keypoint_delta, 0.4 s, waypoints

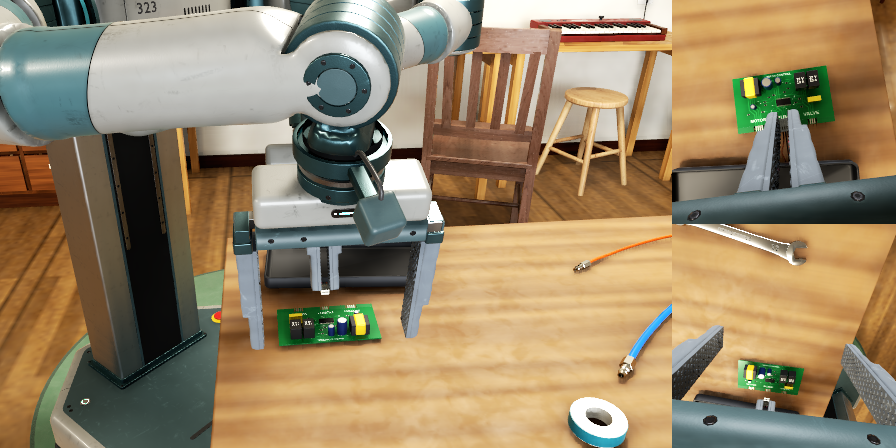R 1 337 447, -2 98 22, -99 0 -12, 128. L -11 405 629, 5 91 -40, -99 0 -12, 9. Camera 451, 0 46 89, 100 -1 0

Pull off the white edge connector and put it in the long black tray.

R501485470500501497500500497 L501491491510500501492500498
